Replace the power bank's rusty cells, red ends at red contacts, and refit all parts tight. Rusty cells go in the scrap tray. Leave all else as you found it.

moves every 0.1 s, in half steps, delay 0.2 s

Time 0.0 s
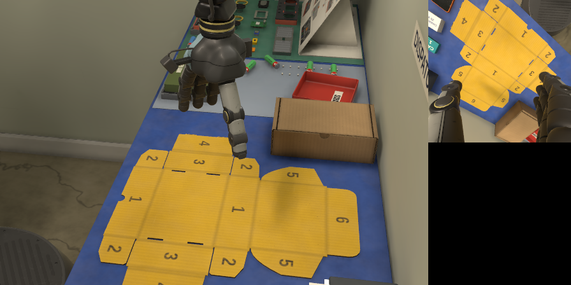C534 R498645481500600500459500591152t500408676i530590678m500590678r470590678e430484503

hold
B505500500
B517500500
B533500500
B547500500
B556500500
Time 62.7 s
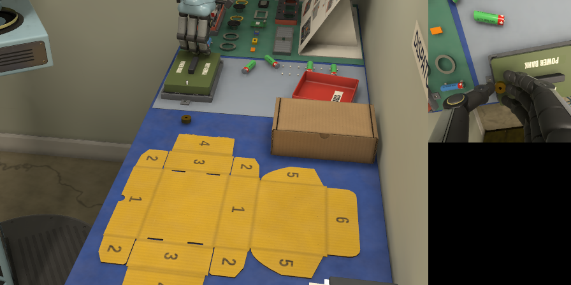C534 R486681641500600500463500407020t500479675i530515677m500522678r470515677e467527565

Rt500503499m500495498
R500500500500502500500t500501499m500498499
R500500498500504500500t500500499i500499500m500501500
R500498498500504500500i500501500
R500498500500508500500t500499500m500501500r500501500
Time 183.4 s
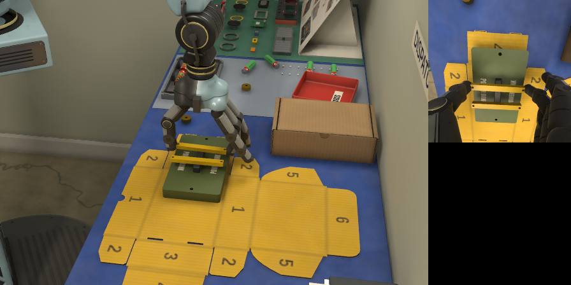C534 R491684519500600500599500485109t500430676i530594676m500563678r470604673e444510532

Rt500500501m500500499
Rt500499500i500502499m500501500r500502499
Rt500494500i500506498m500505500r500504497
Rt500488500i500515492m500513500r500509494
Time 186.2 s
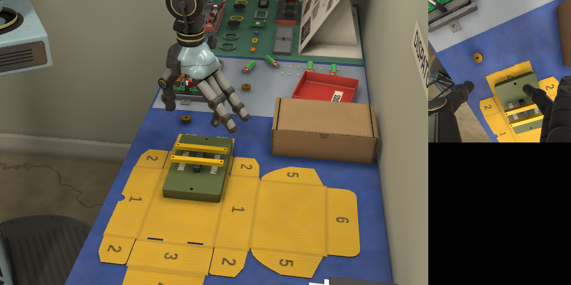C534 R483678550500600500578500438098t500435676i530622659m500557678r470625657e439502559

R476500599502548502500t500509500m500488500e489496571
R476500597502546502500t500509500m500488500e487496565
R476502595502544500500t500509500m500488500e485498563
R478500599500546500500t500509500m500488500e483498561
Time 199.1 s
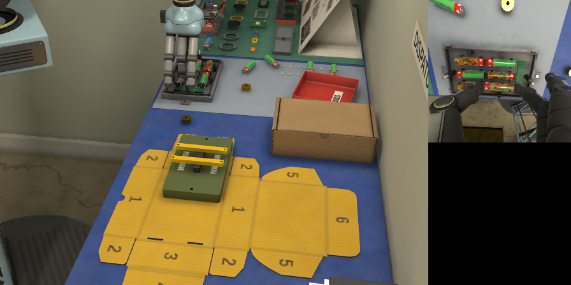C534 R479679612500600500488500401059t500456676i530599675m500539678r470598675e432503600

R565494487496414500500
R569500485498406500500i500498501
R571500485498402498500
R571500483498402498500
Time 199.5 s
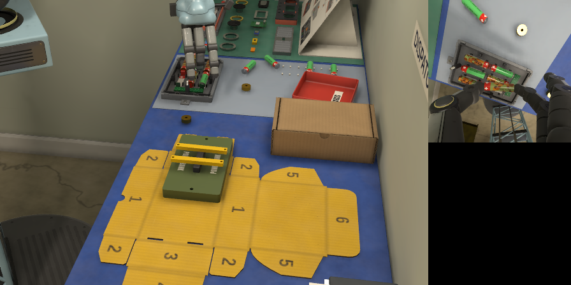C534 R489675609501600499535499406059t500456676i530598675m500539678r470595676e437504593

R571500485498402496500
R569498487498404496500e541520438
R569498485500404496500e543522432
R573498483500402498500e543526428
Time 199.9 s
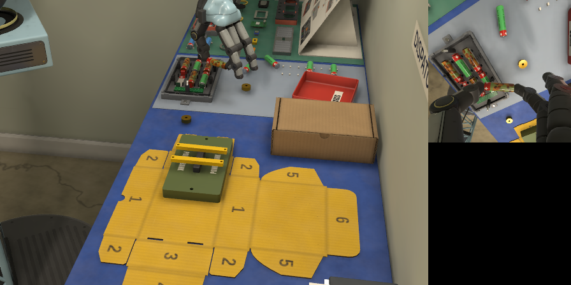C534 R503675607503600498587497450059t500456676i530596676m500539678r470595677e445508583

R571500483500402498500e543530426
R571500485500402496500e543534422
R569500485502404496500
R569500485502406496500
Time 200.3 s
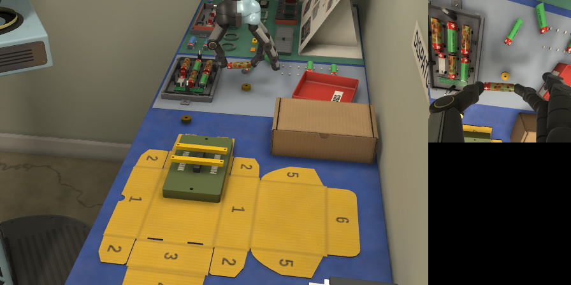C534 R517675604504600501599496516059t500456676i530596676m500539678r470595677e454514568

R567500485502410498500
R565500485502410498500
R565500485502412498500
R565500485502412498500
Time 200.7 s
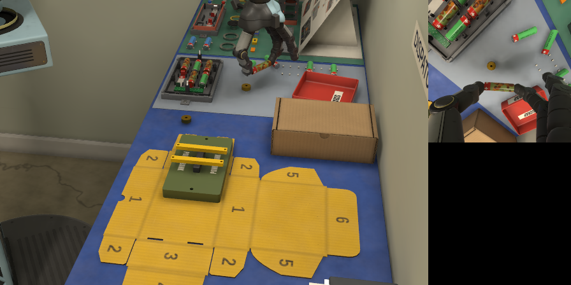C534 R531675601504600505569494572059t500456676i530596676m500539678r470595677e462523552

R565500487502412498500e537568426
R563500487504412498500
R563500485504414500500
R563500487502416500500
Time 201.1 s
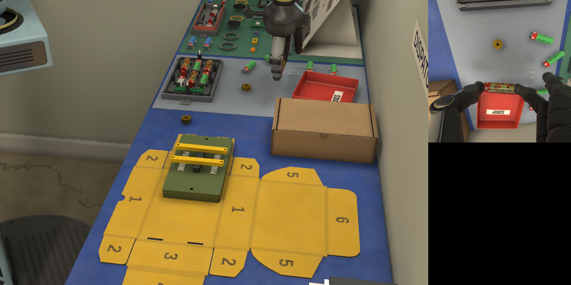C534 R544675598501600508514492599059t500456676i530596676m500539678r470595677e470536538

R562500489502416500500
R562502489502416500500
R561500487502418500500
R560500489500418500500e534574502
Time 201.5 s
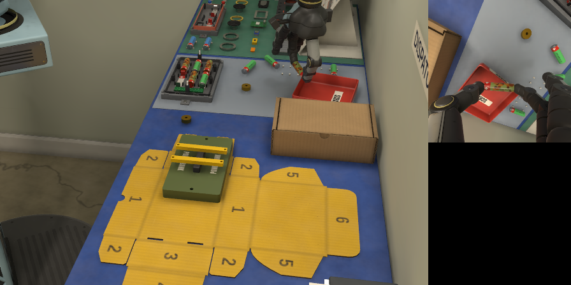C534 R556675595495599509457489589059t500456676i530596676m500539678r470594677e477551532

R560500491500418500500
R554508492500428500500
R538518494500448500500
R520522497500470500500
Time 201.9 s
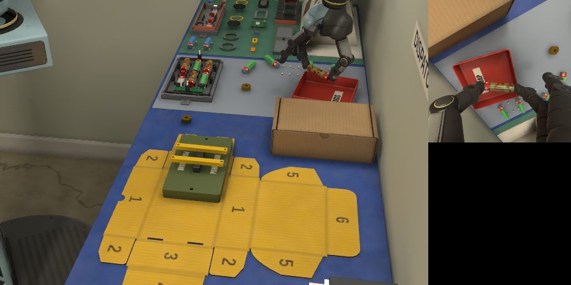C534 R568675593490599506415488552059t500456676i530596676m500539678r470594677e484566534

R508514500
hold
hold
hold
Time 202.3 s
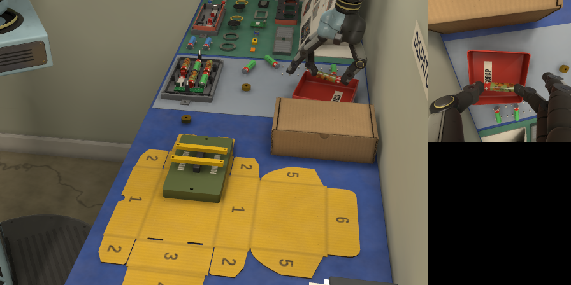C534 R573678592488599505407487535059t500456676i530596676m500539678r470594677e486571536

R500500500500500498500
hold
hold
R503504518
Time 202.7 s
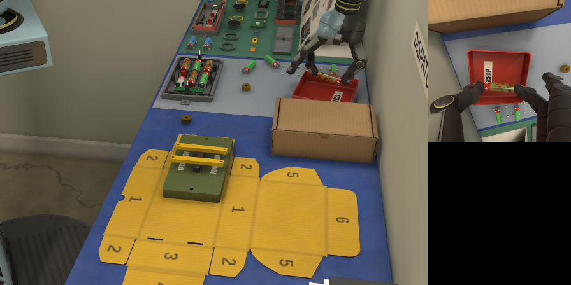C534 R572678592489599505407488535059t500456676i530596676m500539678r470594677e485570535

R506510540
R509516558
R509522558
R506532540
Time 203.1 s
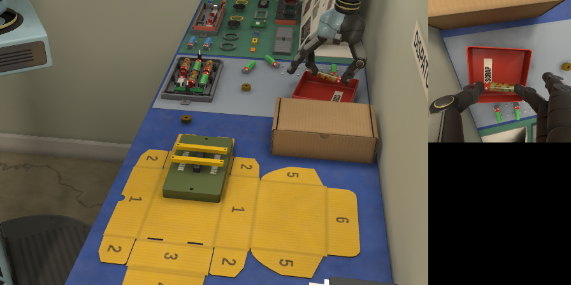C534 R573680597489599505407488535059t500456676i530596676m500539678r470594677e487572540

R503544522500498500500e511534518
R500544506e510534506
R500534502
R500516500
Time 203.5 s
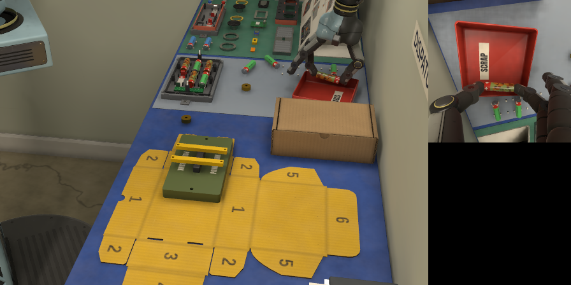C534 R574687604489599504407488534059t500456676i530596676m500539678r470594677e490579545

hold
hold
hold
Rt500507499m500491499
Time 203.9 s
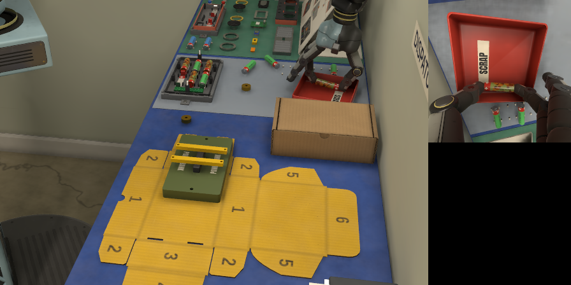C534 R574690604489599504407488534059t500456676i530596676m500539678r470594677e490580545

Rt500501500m500499500
Rt500499500m500501500
hold
Rt500499500
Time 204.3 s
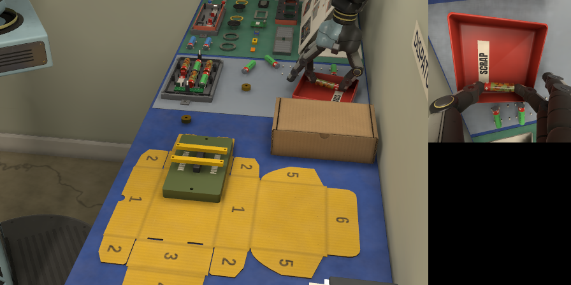C534 R575690604489599504407488534062t500456676i530596676m500541678r470594677e490580545

Rt500498500m500500499
Rt500495500m500503500
Rt500495500m500504500
Rt500497500m500503500
Rt500499500i500504498r500504498
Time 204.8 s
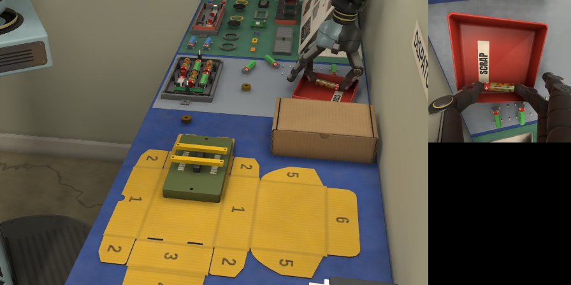C534 R574690604489599504407488534066t500453676i530596676m500542678r470594677e490580545

hold
hold
R500488500
R498470500
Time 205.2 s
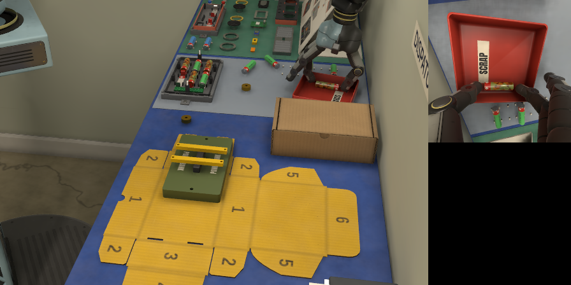C534 R574690604489599504407488534070t500451676i530599675m500545678r470598675e490580545

R498452500t500501500i500508495m500501500r500509495
R498444500i500516490r500516490
R502452502i500516490r500516490
R500472502i500515489r500515490
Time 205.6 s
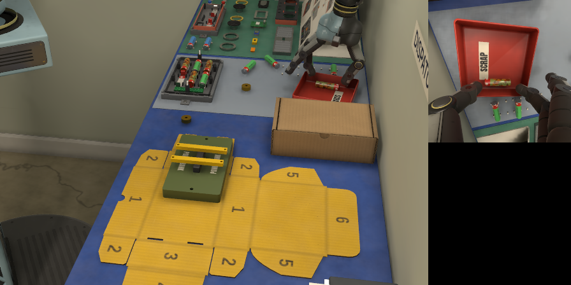C534 R574682604489599504407488534070t500451676i530606670m500545678r470605671e488575545

Ri500511492r500511492
Rr500509493
Ri500505496
R502500504t500502500m500498500r500504497
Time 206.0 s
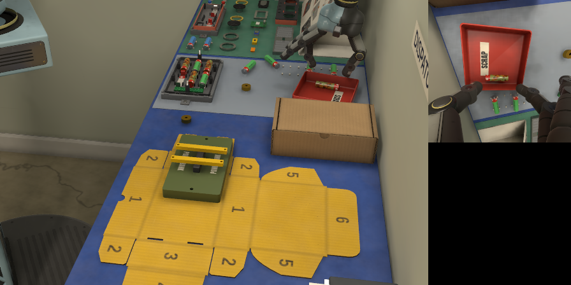C534 R574679604489599504407488534070t500452676i530622659m500545678r470621660e488573545

R511502526498494496500t500505500m500495500
R520502553498486492500t500509500m500492500
R530504581495476486500t500511500m500489500
R532506589495474484500t500512500m500488500e511520570
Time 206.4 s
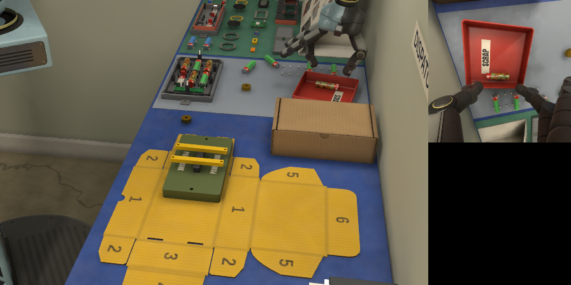C534 R576679609491600503405490530063t500455676i530625657m500541678r470624658e489574549

R525514571495480486500t500512500m500488500
R516518543498488490500t500512500m500489500
R509514516t500502500m500499500
Rt500505498i500498501m500493498r500499500
